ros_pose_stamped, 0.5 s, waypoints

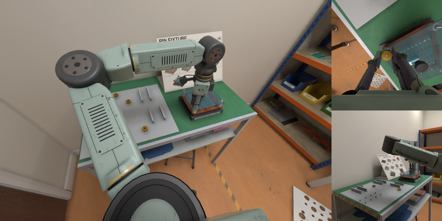R 601 -229 94, 0 0 -100, 92 -39 0, 26. Base. Camera 233 -15 503, 66 -13 -74, -19 -98 0
pose: {position: {x: 0.6008, y: -0.2291, z: 0.0943}, orientation: {x: 0.833, y: 0.554, z: 0.001, w: 0.001}}
gripper: {position: 0.0256}
base: {forward: 0.0000, left: 0.0000, turn_left: 0.000}

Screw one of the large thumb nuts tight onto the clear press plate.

pose: {position: {x: 0.6004, y: -0.2288, z: 0.0948}, orientation: {x: 0.999, y: 0.036, z: 0.001, w: 0.000}}
gripper: {position: 0.0208}
base: {forward: -0.0002, left: 0.0003, turn_left: 0.000}
